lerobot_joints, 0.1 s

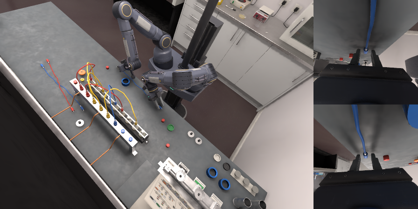R joints 17 47 16 130 -93 76 -5, 320 -350 20, -4 -71 -70, 100 -5 0, 32. L joints -15 69 29 108 -69 92 4, 342 98 20, 3 71 -71, -100 5 0, 32. Torso joints 521. Base. Camera 903 345 956, -49 -24 -84, -67 72 18
{"right_j1.pos": 17.2, "right_j2.pos": 46.6, "right_j3.pos": 15.5, "right_j4.pos": 129.8, "right_j5.pos": -92.7, "right_j6.pos": 76.2, "right_j7.pos": -4.6, "right_grip.pos": 29, "left_j1.pos": -14.7, "left_j2.pos": 69.4, "left_j3.pos": 28.8, "left_j4.pos": 107.7, "left_j5.pos": -68.9, "left_j6.pos": 91.9, "left_j7.pos": 4.1, "left_grip.pos": 29, "t1.pos": 520.6, "forward.pos": 0.0, "left.pos": 0.0, "turn_left.pos": 0.0}

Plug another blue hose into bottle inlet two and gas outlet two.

{"right_j1.pos": 17.2, "right_j2.pos": 47.3, "right_j3.pos": 15.3, "right_j4.pos": 129.6, "right_j5.pos": -93.2, "right_j6.pos": 76.1, "right_j7.pos": -4.2, "right_grip.pos": 29, "left_j1.pos": -14.7, "left_j2.pos": 69.7, "left_j3.pos": 28.5, "left_j4.pos": 107.6, "left_j5.pos": -69.2, "left_j6.pos": 91.6, "left_j7.pos": 4.3, "left_grip.pos": 29, "t1.pos": 520.7, "forward.pos": 0.0, "left.pos": 0.1, "turn_left.pos": 0.0}
